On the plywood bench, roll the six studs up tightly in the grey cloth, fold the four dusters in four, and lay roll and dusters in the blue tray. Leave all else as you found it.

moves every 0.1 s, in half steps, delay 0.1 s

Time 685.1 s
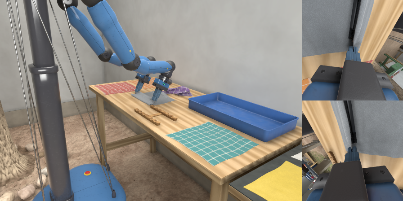C519 R509613580460588474574548548002e477546540 L479613626460588475426453452002e429546612

R500500500494500511500 L500500500494498511500
R500498500496500506500
R500498500 L500498500498500501500
hold
hold
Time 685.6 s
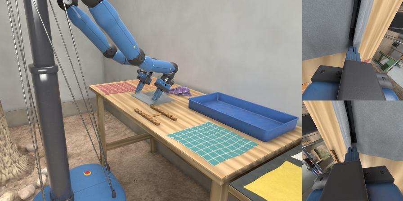C519 R509613581453583469570556545002e483540545 L480613626453583469431444455002e436541615

hold
hold
R500502500 L500502500
R500502500499500503500 L500502500
R503504501 L501504502499500503500
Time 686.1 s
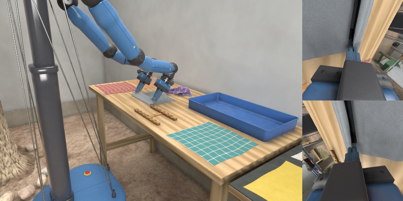C519 R509614581453583469569556545002e483540545 L480614626453583469431444455002e436541615

R503506503 L503506503
R503506503498500501500 L503506503499500503500
R503506501499500503500 L501504502
R503504501499500503500 L503504501498500501500
R500504500 L503504501
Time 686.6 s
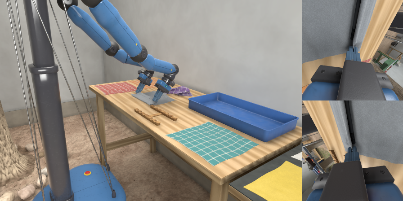C519 R510615581451581468568559544002e486536548 L480615626451581469432442455002e440538617

R500504500
hold
hold
hold
R500502500500500500510 L500500500501500502511
hold
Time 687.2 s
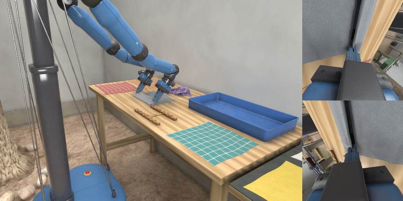C519 R510615581450581468568559544003e487534549 L480616626451581468432442456002e441536618

hold
hold
hold
hold
hold
hold
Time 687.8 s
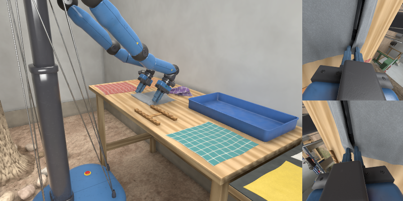C519 R510616581450581468568559544013e488534549 L480616626451581468432441455013e442536618

hold
R502498499
R503496501501500497500 L501498502501500497500
R503494503502500495500 L506494504502500495500
R506492504503500492503 L506490504503500492500
R509490505505500491500 L509488505507500490500
R510488507507500490500 L510488507507500490503
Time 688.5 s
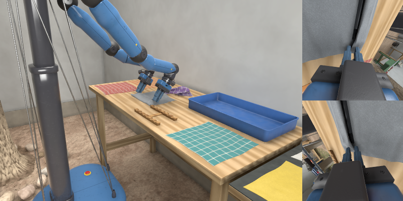C519 R511615582453583469570556545013e485537547 L482614627454583469430444455013e439538617

R510488507509500490500 L511488506507500490500
R512488508508500488500 L511488506508500488504
R512490508508500488500 L511490506508500488500
R510490509508500488503 L510490509508500488500
R512490508508500488500 L513490510510500487500
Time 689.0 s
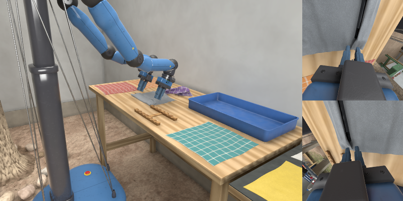C519 R514611584463590476575544549016e481542543 L485611629463590476425456451017e434543614

R512490508509500485500 L513488510511500484503
R515490509510500483500 L515488509511502484500
R516492511512500482504 L517490510511502484500
R516492511512500484500 L517492510510500483500
R516494511511500484500 L517492510511500484504
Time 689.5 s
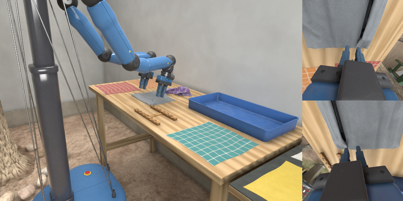C519 R518609586475595483580530552023e476547539 L488609631474595484420470448020e428547612

R518494512509500485500 L518494512510500487500
R518496512506500489503 L519496514508500488500
R521498513507500490500 L522498515506500489500
R524502516507500490500 L522500515505500491503
R525504517506500493500 L524504516506500493500
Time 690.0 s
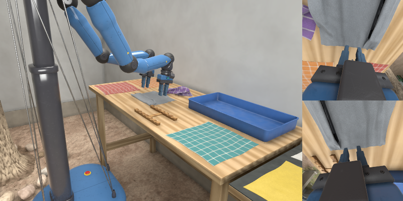C519 R523607590489599493583514554026e474548537 L494607635489599493417487446024e426549611

R526504519504500494503 L529506516506500493500
R529506520504500494500 L531506517503500492500
R531508521506500493500 L530508519503500492503
R531510521504500494500 L530510519504500494500
R529508522504500494503 L530510518504500494500
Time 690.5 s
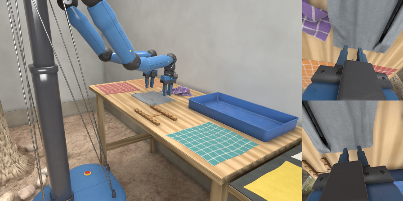C519 R531609595495600497584506554029e478545540 L502609640495600497416495446030e430546613

R527508521504500494500 L529510516504500494500
R523508518502500495500 L526510515
R520506515 L523508512503500497500
R516506512501500497500 L517506510
R510504509 L510504507
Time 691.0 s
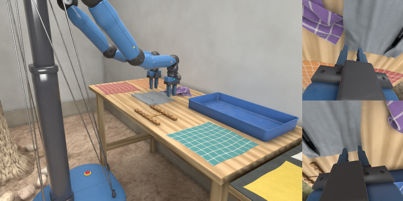C519 R538612601499600499584501554032e483539545 L510612644499600500416499445030e436541615

hold
hold
R499500498
hold
L500502500
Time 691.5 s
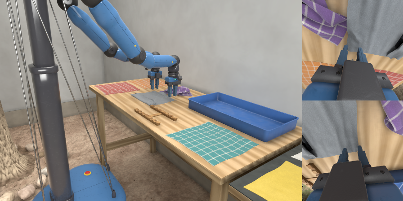C519 R539613602500600500584500554032e484538546 L511612645500600500416500445030e438539616

R500504500 L502506499
R497510499 L502510499
R497516499 L500514500
R497518499 L500516500
R497516499 L500516500
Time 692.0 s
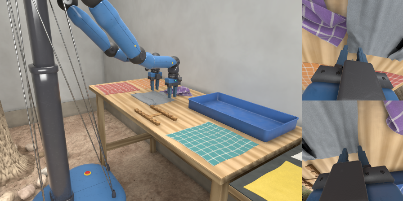C519 R539615601500600500584500554032e484538547 L511615645500600500416500445030e439539616

R497514499 L500514500
R499512498 L501512502
R500510500 L500510500
R500508500 L500508500
R500504500
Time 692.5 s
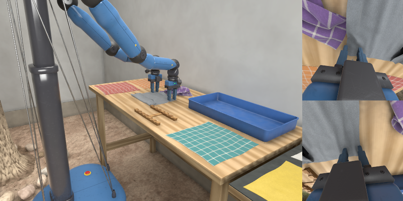C519 R539619601500600500584500554032e485537547 L511619645500600500416500445030e440537617

L498502501
hold
hold
R497504497500500500493 L497502499500500500495
R494504496500500500490 L497502497500500500490
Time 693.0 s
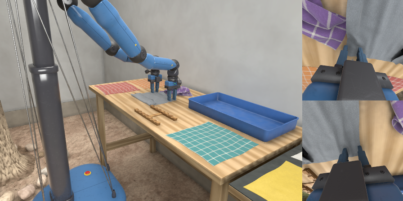C519 R539619601500600500584500554032e485537547 L511619645500600500416500445030e440537617

R494502496 L494502496500500500490
R494502496499500503490 L493502494500500500490
R493504494501500502493 L494502496500500500492
R493504494500500500490 L497502497
R493504494 L494502496
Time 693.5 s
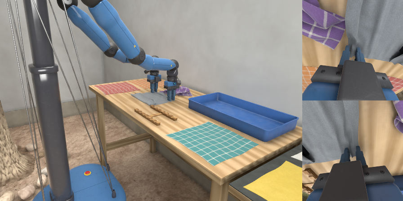C519 R538619601500600501584500554020e484539546 L510619645500600500416501445020e438539616

R494504496498500501493 L494502496500500500490
R493504494498500501494 L494502496500500500493
R491504495 L494502496499500503495
L494502496
L497502497500500500500
